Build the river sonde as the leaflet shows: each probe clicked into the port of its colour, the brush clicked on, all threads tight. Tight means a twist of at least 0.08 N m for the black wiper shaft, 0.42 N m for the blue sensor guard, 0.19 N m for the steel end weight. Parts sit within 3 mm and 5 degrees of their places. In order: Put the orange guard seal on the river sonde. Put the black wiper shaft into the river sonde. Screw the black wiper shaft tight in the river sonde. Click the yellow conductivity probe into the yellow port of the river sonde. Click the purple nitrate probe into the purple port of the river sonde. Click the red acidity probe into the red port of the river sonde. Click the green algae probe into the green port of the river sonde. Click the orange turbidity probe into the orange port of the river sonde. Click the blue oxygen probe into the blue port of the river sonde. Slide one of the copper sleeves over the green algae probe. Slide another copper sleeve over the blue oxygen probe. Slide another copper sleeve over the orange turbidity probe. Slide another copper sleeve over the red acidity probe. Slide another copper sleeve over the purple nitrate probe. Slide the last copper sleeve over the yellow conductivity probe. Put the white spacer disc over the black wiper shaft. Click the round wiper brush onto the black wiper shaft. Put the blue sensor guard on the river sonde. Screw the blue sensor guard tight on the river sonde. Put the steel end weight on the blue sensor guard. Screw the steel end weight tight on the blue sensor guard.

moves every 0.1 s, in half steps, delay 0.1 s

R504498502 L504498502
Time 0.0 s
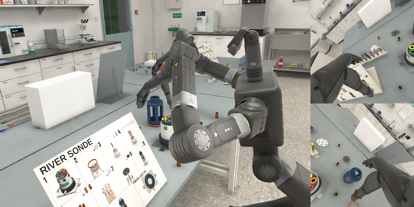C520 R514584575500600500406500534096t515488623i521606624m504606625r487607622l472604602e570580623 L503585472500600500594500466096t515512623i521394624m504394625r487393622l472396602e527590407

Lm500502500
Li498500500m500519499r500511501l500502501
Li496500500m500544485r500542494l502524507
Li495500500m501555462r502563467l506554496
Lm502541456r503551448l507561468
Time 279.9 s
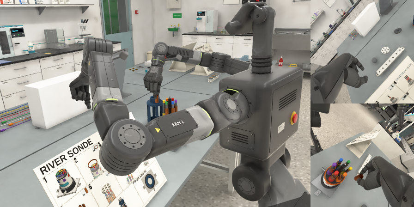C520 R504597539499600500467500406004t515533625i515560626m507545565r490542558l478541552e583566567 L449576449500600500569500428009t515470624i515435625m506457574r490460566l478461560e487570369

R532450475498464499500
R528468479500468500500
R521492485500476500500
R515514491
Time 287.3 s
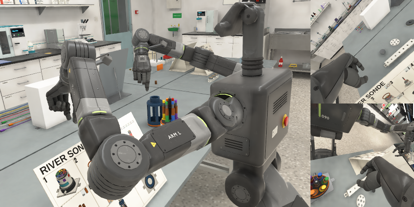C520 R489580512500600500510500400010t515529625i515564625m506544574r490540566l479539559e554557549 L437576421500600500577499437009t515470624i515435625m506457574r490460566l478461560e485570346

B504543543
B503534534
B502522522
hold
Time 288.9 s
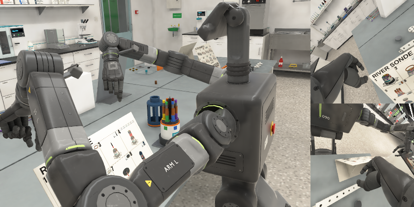C520 R467580484500600500523500403010t515529625i515564625m506544574r490540566l479539559e526557530 L429576386500600500585500448009t515470624i515435625m506457574r490460566l478461560e486570319

R490528518500534500500
R487532521500540500500
R485532520499540502500
R485532520499540502500
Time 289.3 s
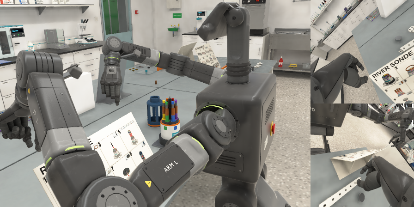C520 R464586487500600500502500400010t515529625i515564625m506544574r490540566l479539559e529561535 L429576386500600500585500448009t515470624i515435625m506457574r490460566l478461560e486570319

R486532518500540500500e526508526
R488534519500540500500
R486532518499540502500
R487534521499540502500
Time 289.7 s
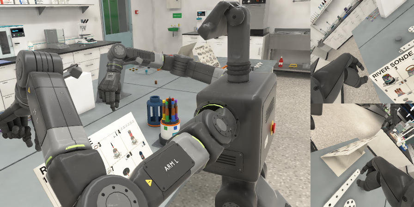C520 R461593491500600500473500404010t515529625i515564625m506544574r490540566l479539559e534563540 L429576386500600500585500448009t515470624i515435625m506457574r490460566l478461560e486569319

R485530520499540502500
R486532518500540500500
R486532518500540500500
R486532518500540500500e516498513
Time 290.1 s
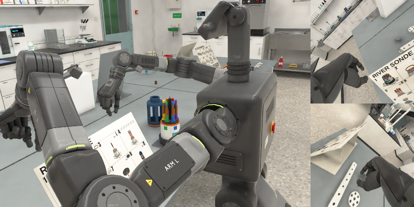C520 R457601495500600500443500418010t515529625i515564625m506544574r490540566l479539559e539566545 L429576386500600500585500448009t515470624i515435625m506457574r490460566l478461560e486569319

R485532520499540502500e516494513
R485532520501540503500
R487530521502540501500
R486532518500540500500
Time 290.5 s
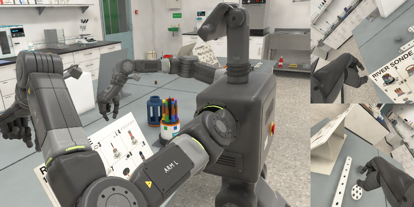C520 R454608498500600500425500434010t515529625i515564625m506544574r490540566l479539559e541566547 L429576386500600500585500448009t515470624i515435625m506457574r490460566l478461560e486570319

R486532518499540502500
R486534518499540502500
R485532520500540500500
R485532520500540500500
